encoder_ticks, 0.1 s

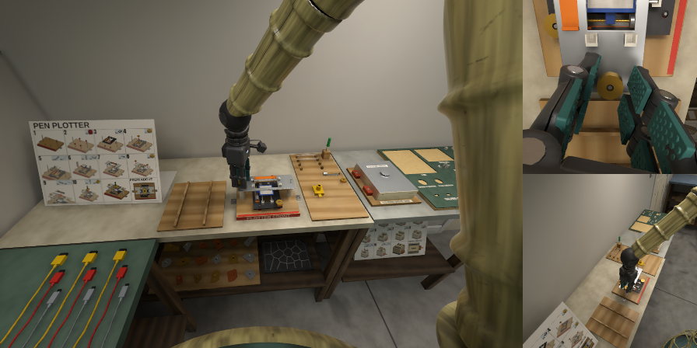R joints 148 -3 28 108 -18 -44 144, 657 39 108, 0 0 -100, -97 26 0, 30. Torso joints 530. Base. Head -3 39. Camera 136 -4 550, 78 -4 -63, -5 -100 0
3734,2012,2370,3274,1846,1550,3685,30,530,0,0,2048,2015,2491

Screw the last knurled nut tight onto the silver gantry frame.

3739,2020,2376,3273,1839,1540,3691,30,530,0,0,2048,2016,2491
